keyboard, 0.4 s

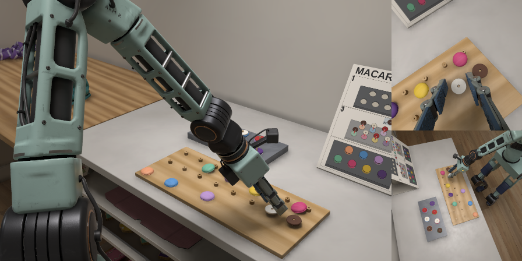R 158 571 791, 49 84 23, 41 0 -91, 43. Camera 1421, -1 44 90, 100 3 0

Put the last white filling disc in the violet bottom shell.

> f5
